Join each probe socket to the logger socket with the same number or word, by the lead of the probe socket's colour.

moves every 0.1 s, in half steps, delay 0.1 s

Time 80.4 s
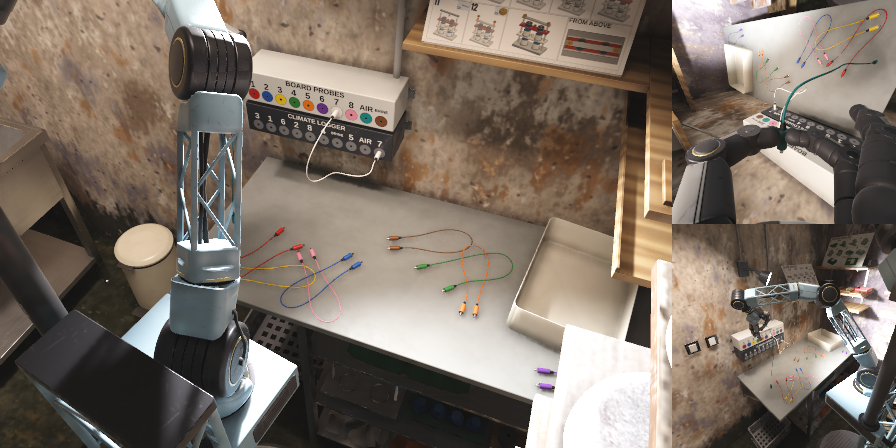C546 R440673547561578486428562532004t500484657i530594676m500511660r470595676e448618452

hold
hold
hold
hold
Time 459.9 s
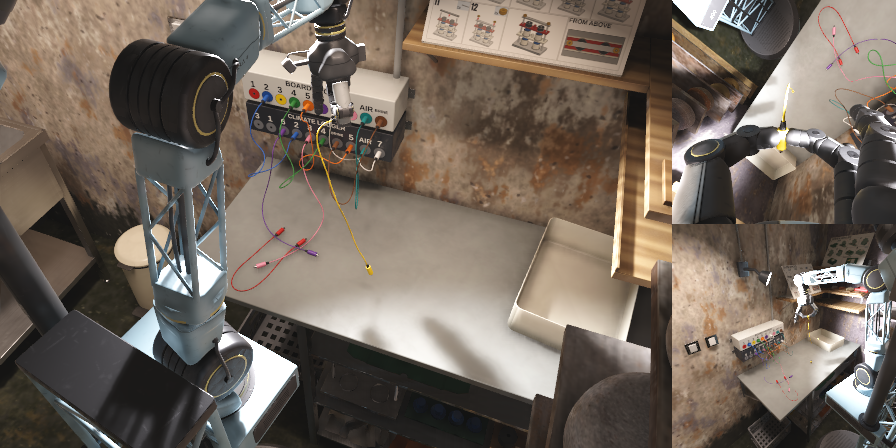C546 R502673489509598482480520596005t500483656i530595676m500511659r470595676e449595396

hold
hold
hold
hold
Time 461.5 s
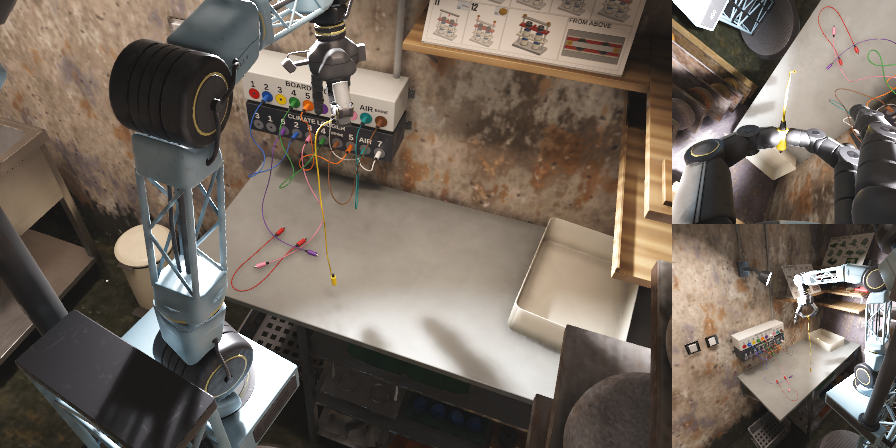C546 R502673489509598482480520596005t500483656i530595676m500511659r470595676e449595396

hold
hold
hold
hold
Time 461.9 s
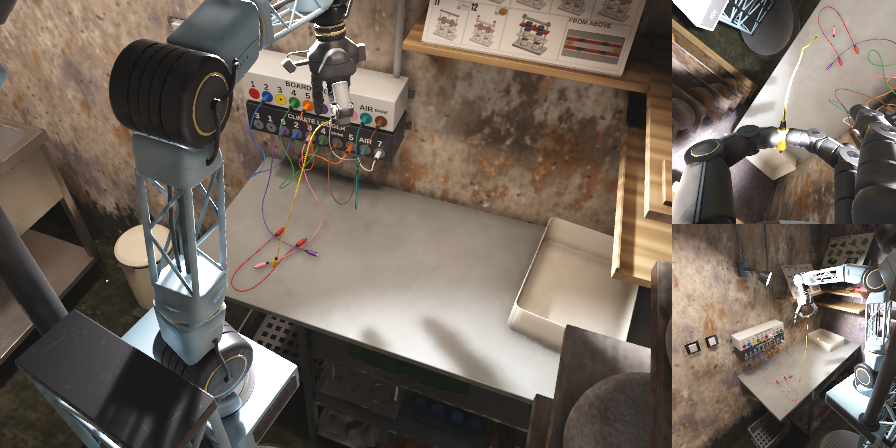C546 R502673489509598482480520596005t500483656i530595676m500511659r470595676e449595396

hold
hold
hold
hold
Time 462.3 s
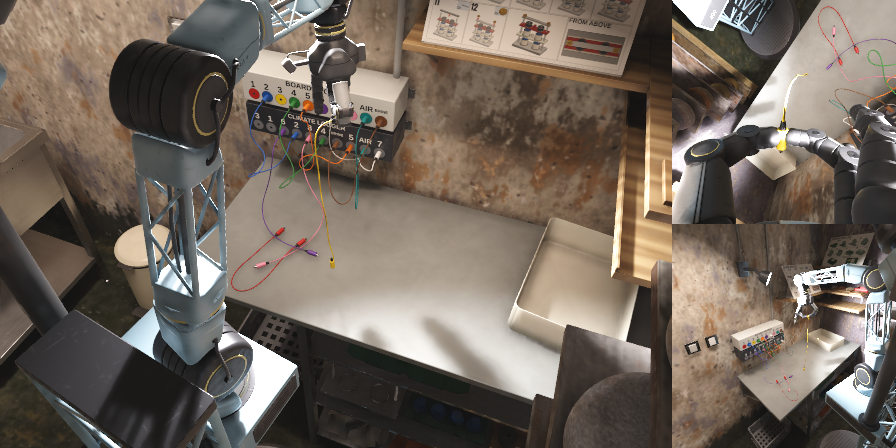C546 R502673489509598482480520596005t500483656i530595676m500511659r470595676e449595396

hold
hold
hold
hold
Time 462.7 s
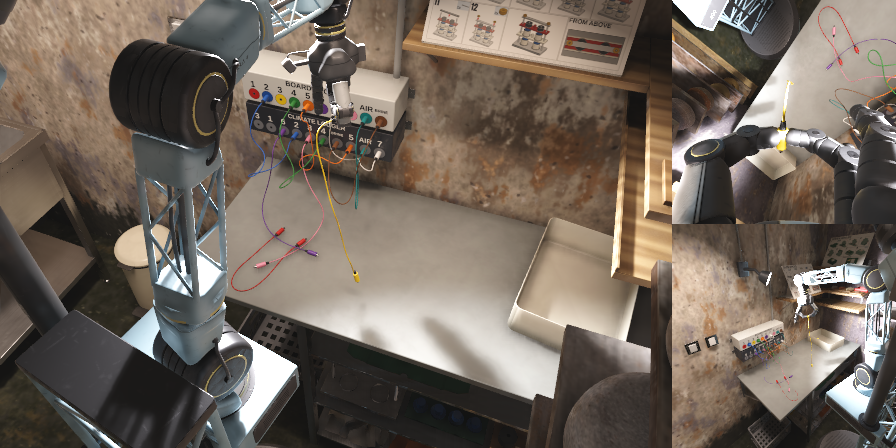C546 R502673489509598482480520596005t500483656i530595676m500511659r470595676e449595396

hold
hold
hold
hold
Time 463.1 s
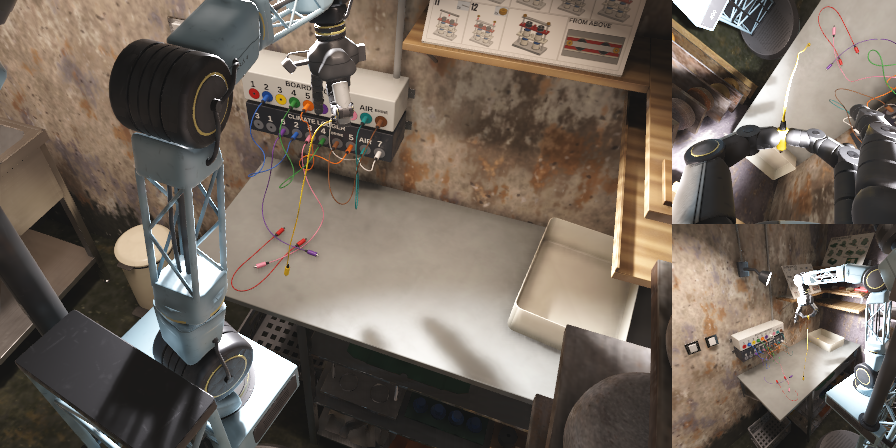C546 R502673489509598482480520596005t500483656i530595676m500511659r470595676e449595396

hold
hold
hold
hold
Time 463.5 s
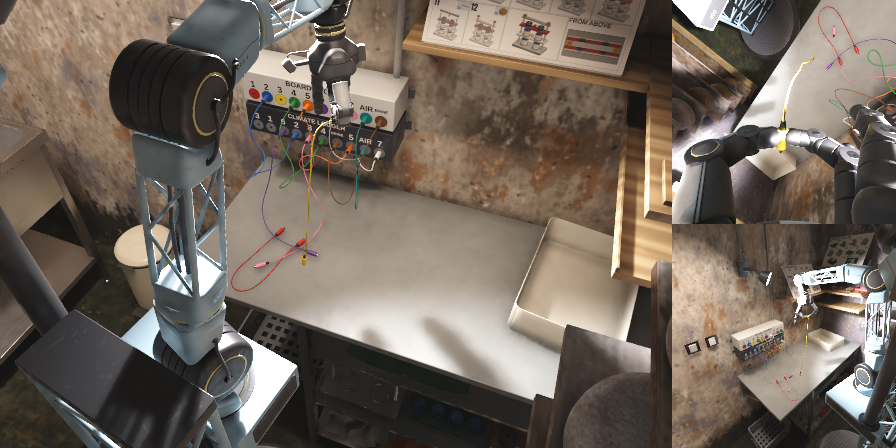C546 R502673489509598482480520596005t500483656i530595676m500511659r470595676e449595396

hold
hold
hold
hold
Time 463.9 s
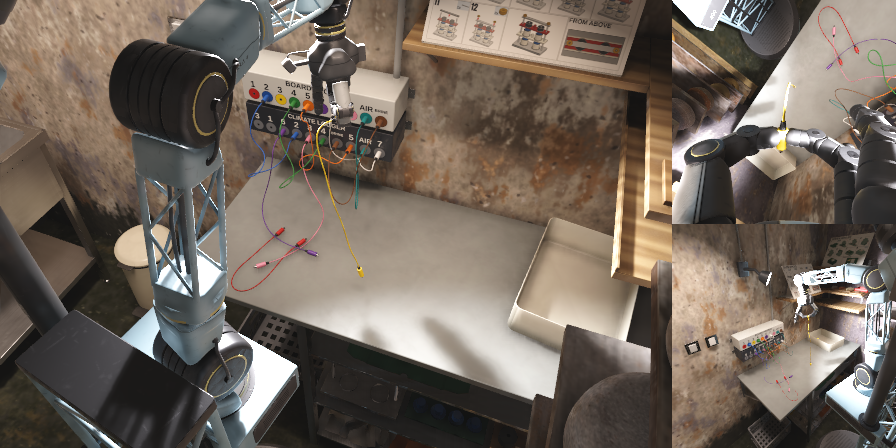C546 R502673489509598482480520596005t500483656i530595676m500511659r470595676e449595396

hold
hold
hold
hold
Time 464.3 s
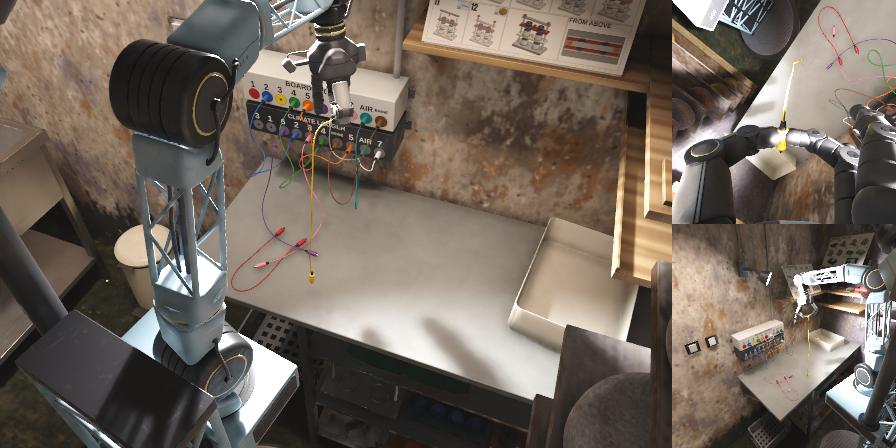C546 R502673489509598482480520596005t500483656i530595676m500511659r470595676e449595396

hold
R500530500
R500560500
R501578502
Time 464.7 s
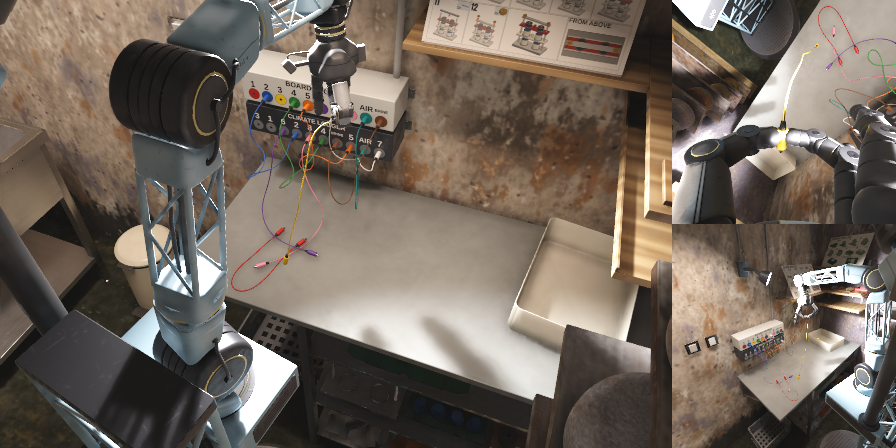C546 R501675488509598482480520596005t500483656i530595676m500511659r470595676e449595396

R501578502
R500568500
R500552500
R500530500
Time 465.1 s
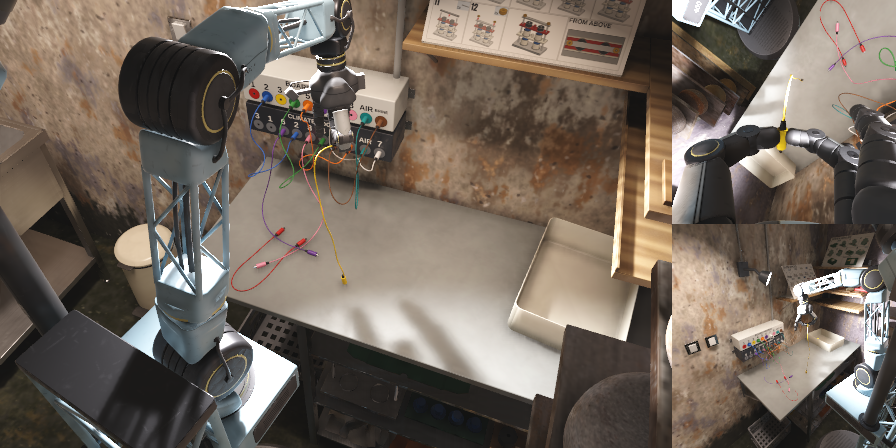C546 R502691489508598481481520596005t500483656i530595676m500511659r470595676e451596398

R500512500
R502496499
R502486499
R500478500
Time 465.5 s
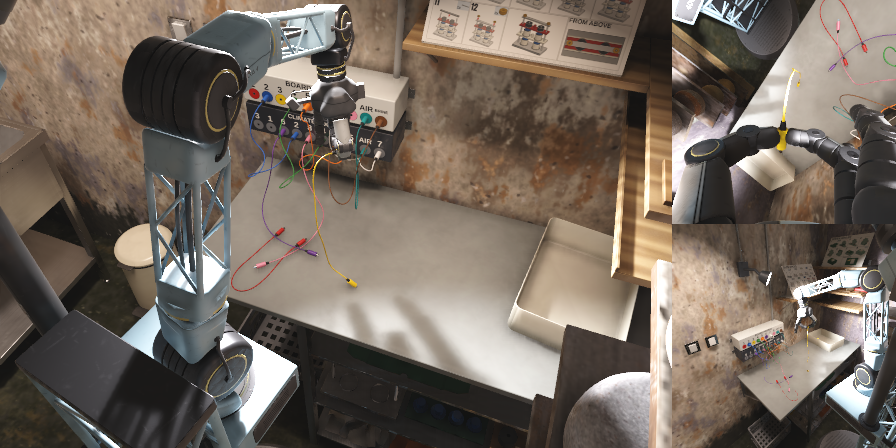C546 R502694489509598481480520596005t500483656i530595676m500511659r470595676e452596399

R500476500
R499476498
R499476498
R500474500
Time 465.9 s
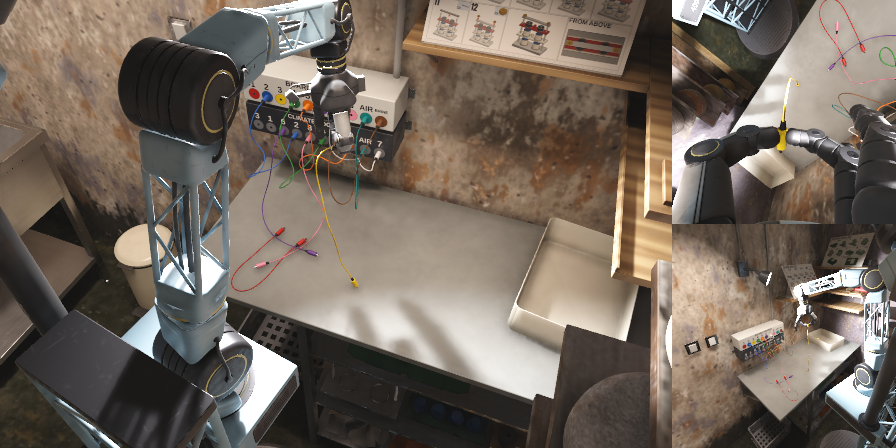C546 R502690489509598482480520596005t500483656i530595676m500511659r470595676e451595398

R500470500
R500466500
R499462498
R499458498
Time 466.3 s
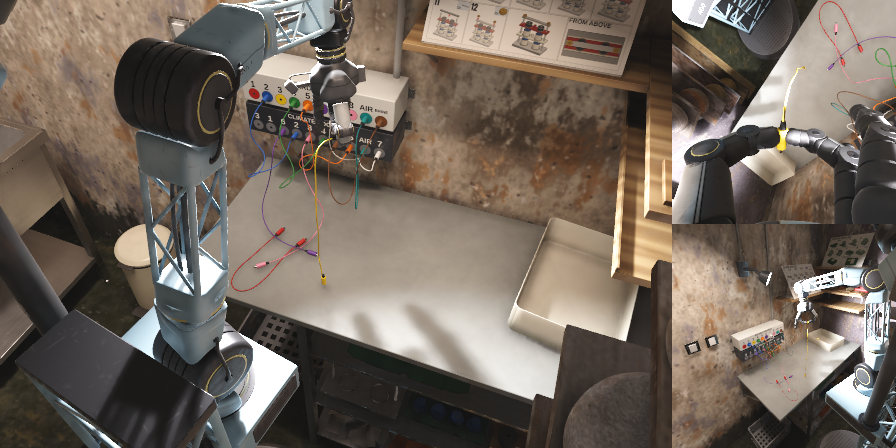C546 R502684489509598482480520596005t500483656i530595676m500511659r470595676e450595397

R493458503
R453472518
R411490535
R384500543
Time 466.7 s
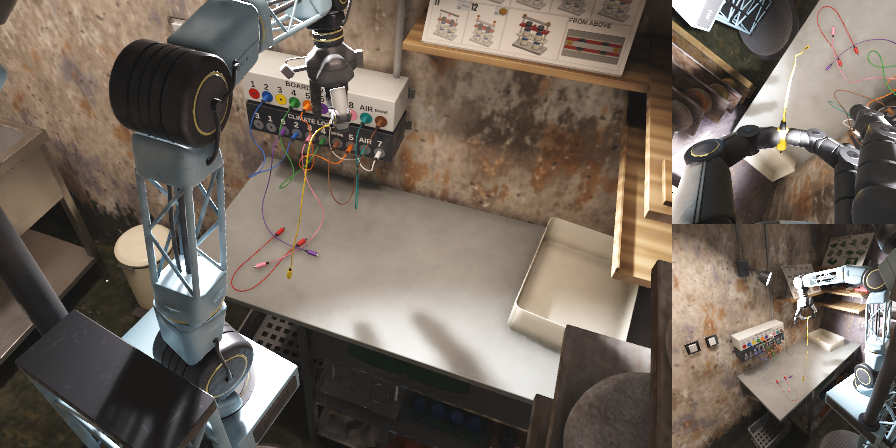C546 R498676490508598482480519596005t500483656i530595676m500511659r470595676e448595396

R384502543
R387502542498498501500
R386502542498496501500
R384502545496494500500
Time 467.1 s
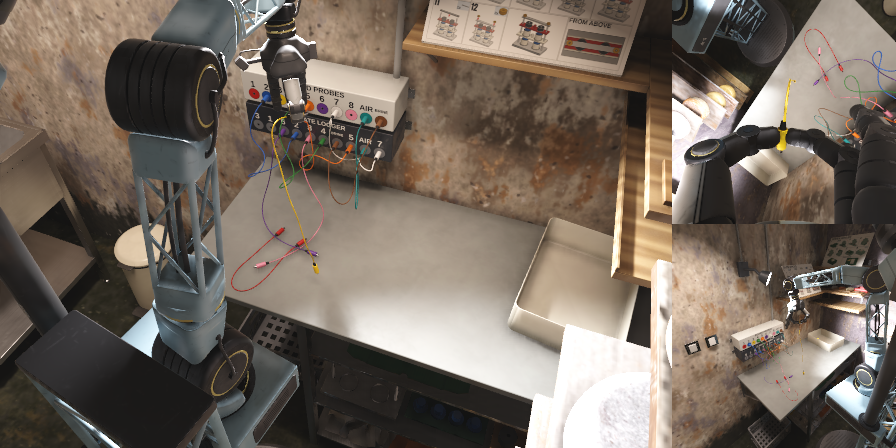C546 R474676499509598481480520596005t500483656i530595676m500511659r470595676e446595399

R384506543493492498500e513512549
R386512544490488497500
R388518544488482496500
R384526543482474492500
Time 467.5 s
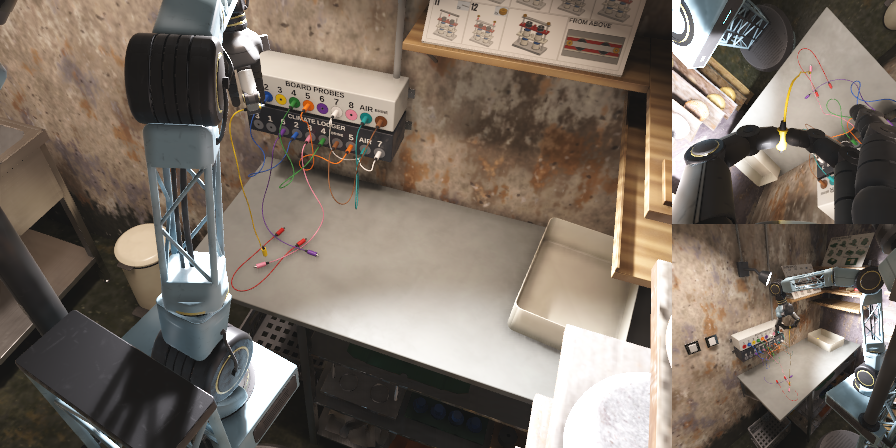C546 R450677508513596477475526593005t500483656i530595676m500511659r470595676e448598409

R386536542476468488500
R396548541473464485500
R405556537471460481500
R425560527472458477500
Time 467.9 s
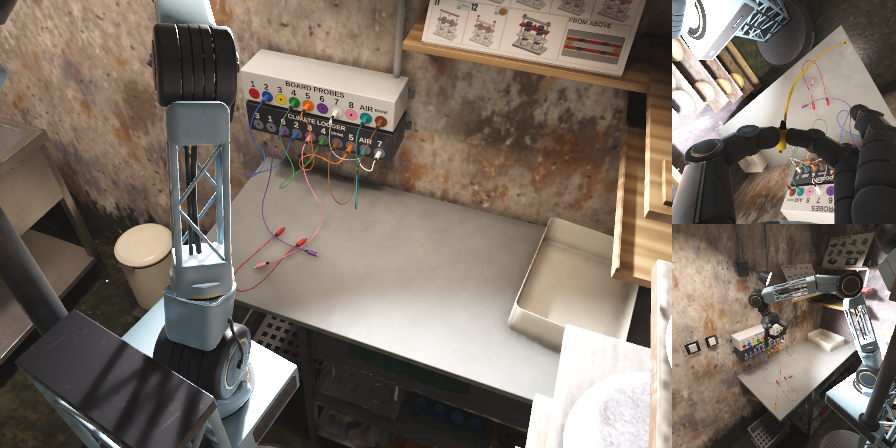C546 R427684517527590466458543580005t500483656i530595676m500511659r470595676e447606432

R457562517471458475500
R486572514471456470500
R499590520471452464500
R495608530471448458500e451572588
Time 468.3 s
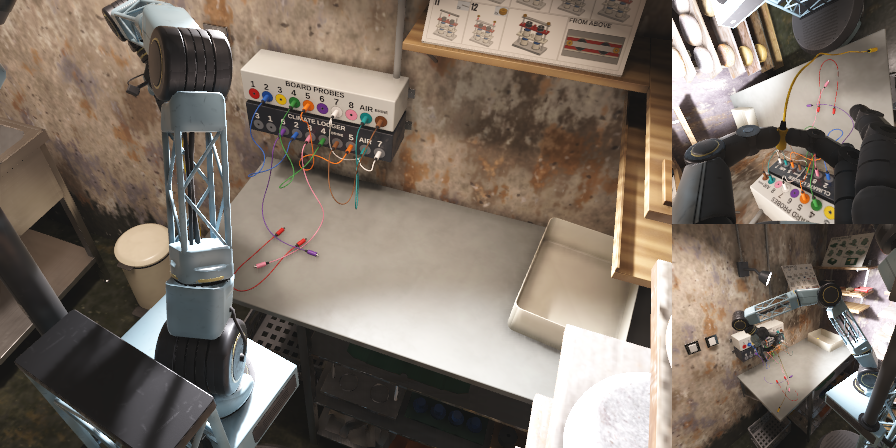C546 R418697521554575461448566554005t500483656i530595676m500511659r470595676e439617452

R493616543474446454500e444582588
R498618555482452460500e444588582
R498618565489464472500e450592575
R497614574495478483500e444588567
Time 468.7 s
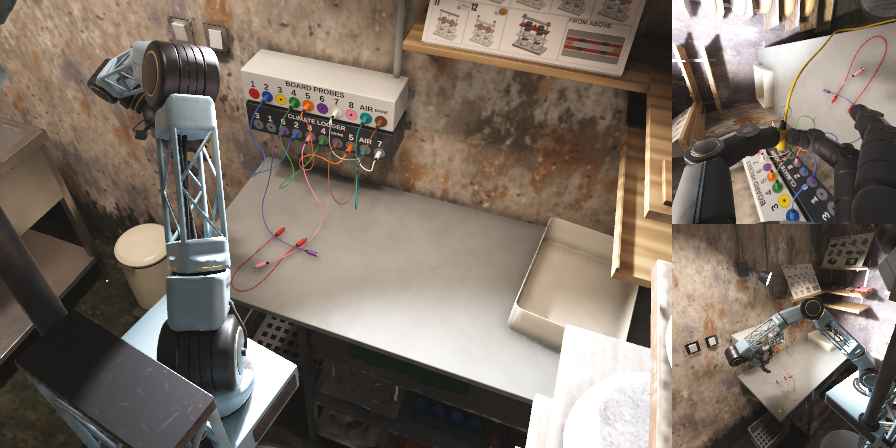C546 R417719530584547474457588522005t500483656i530595676m500511659r470595676e428634471

R496608588e420580548
R499596597e404576533
R512578609501498502500e404578524
R532558616e431582527
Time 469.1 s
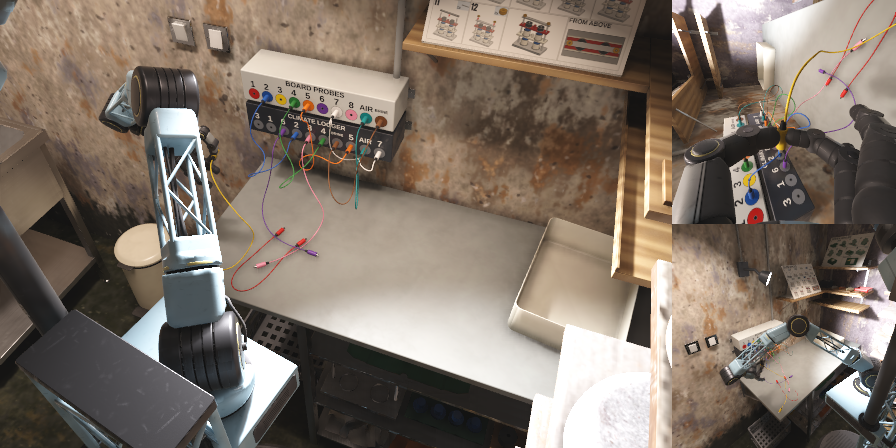C546 R416742547590539481463592515005t500483656i530595676m500511659r470595676e412653482

R547534621
R551518613
R549506597
R535500574
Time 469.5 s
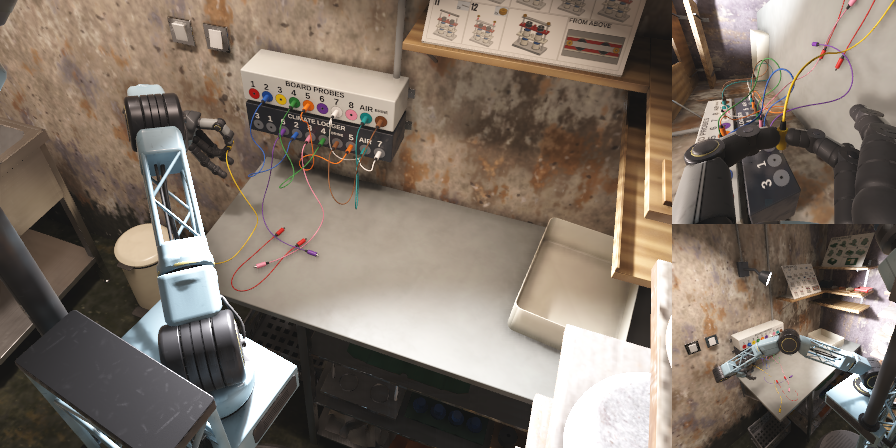C546 R423751571590540480463592515005t500483656i530595676m500511659r470595676e404673490

R527498554
R520498535
R514498518
hold
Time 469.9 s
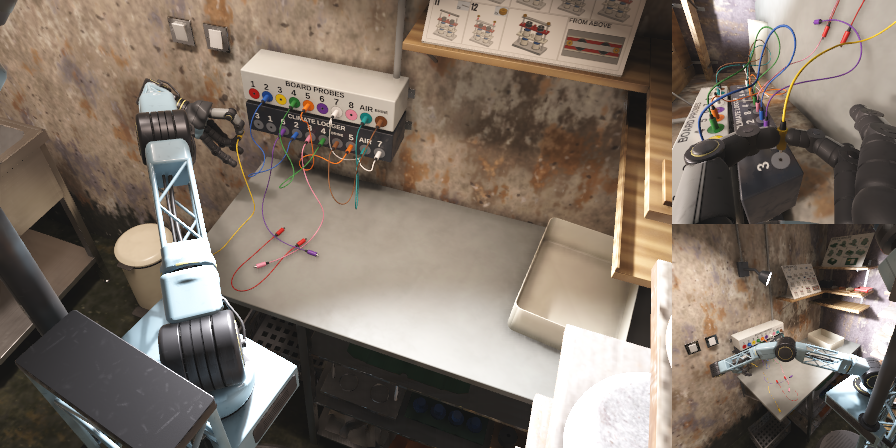C546 R428751583590540481463591515005t500483656i530595676m500511659r470595676e404685494

hold
R502498499
hold
hold
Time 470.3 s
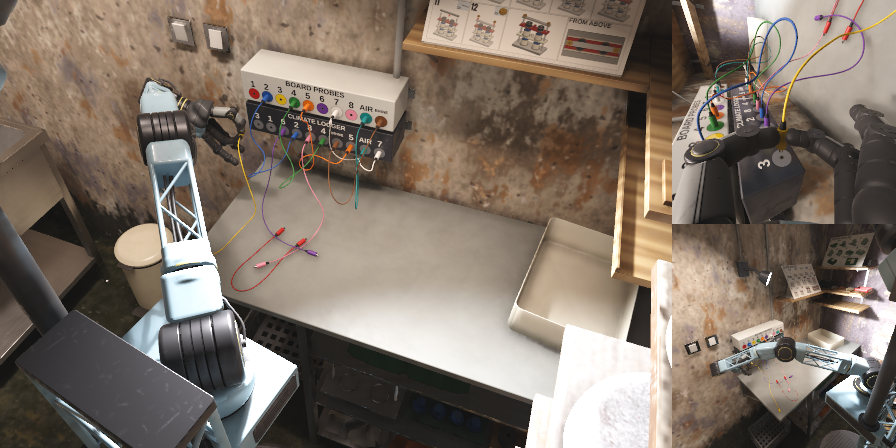C546 R429751584590540482462591515005t500483656i530595676m500511659r470595676e405685494

hold
hold
hold
R511504506500498500500
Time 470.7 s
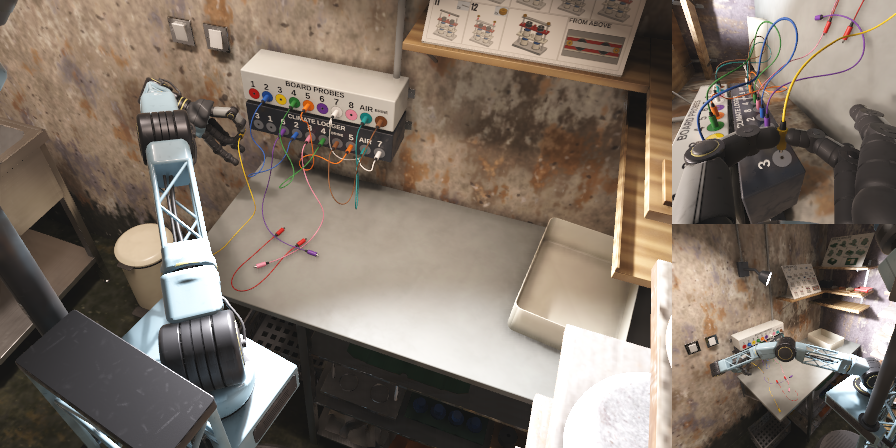C546 R429751584590540482462591515005t500483656i530595676m500511659r470595676e405684494

R520508514
R530510521498498501500
R531510524
R524506523500498500500
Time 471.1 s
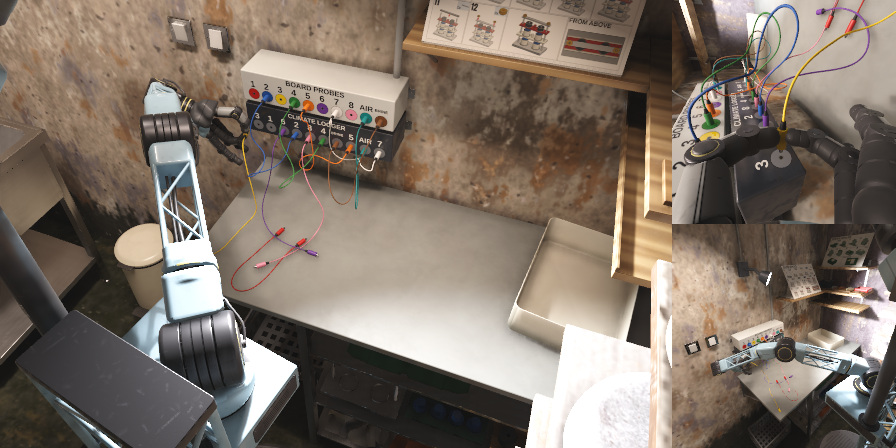C546 R433753587590540482462591514005t500483656i530595676m500511659r470595676e406687495

R518504519
R512500515
R509500512
R507502508
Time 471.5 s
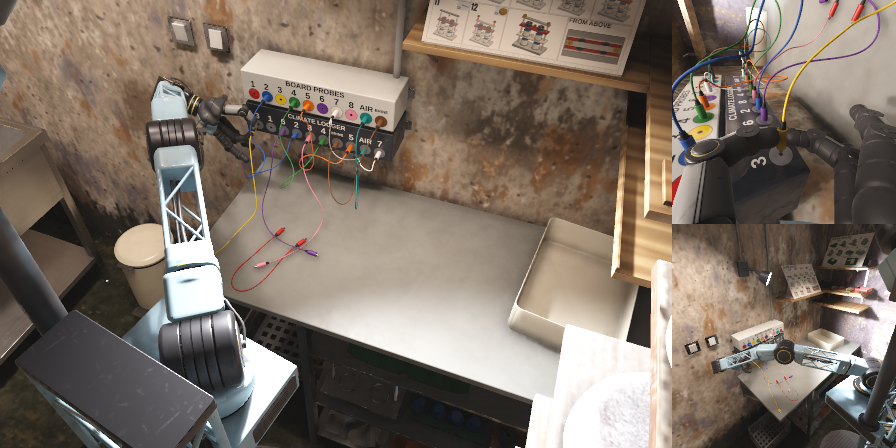C546 R437754591590540483462591514005t500483656i530595676m500511659r470595676e407692497

R508502505
R510502505
R508500505
R507500506
